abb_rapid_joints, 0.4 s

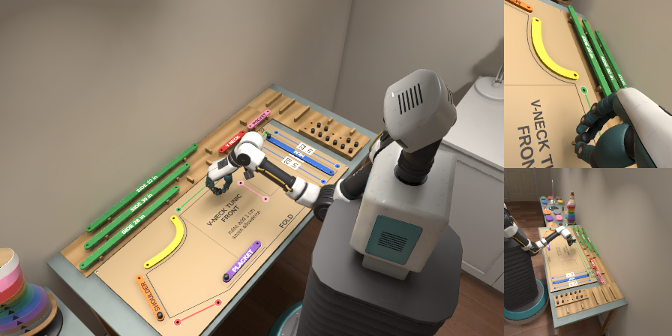R joints 21 -5 97 14 -82 -27, 538 -147 80, 3 2 -100, 87 50 4, 8, tips 16 35 124, 24 57 126, 6 59 125, -10 43 56, -22 42 51. Torso joints 405. Base. Camera 84 678 1248, 25 -62 -75, -93 -38 0
MoveAbsJ [20.9,-4.8,96.6,13.6,-82.3,-27.1], vmax, fine, tool0;
g_MoveTo 7.9;
Set_thumb [15.6,35.0,124.1];
Set_index [23.9,57.2,125.5];
Set_middle [6.4,58.6,125.3];
Set_ring [-10.0,43.1,55.8];
Set_little [-22.1,42.3,50.6];
Set_torso [404.8];
Set_base [0.0,0.0,0.0];

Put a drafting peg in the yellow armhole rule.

MoveAbsJ [20.7,-4.5,97.0,14.0,-82.3,-27.1], vmax, fine, tool0;
g_MoveTo 0.0;
Set_thumb [17.6,42.0,122.1];
Set_index [22.7,52.3,124.3];
Set_middle [6.4,55.6,124.4];
Set_ring [-10.1,43.3,55.7];
Set_little [-21.7,42.3,50.5];
Set_base [53.2,100.0,6.7];
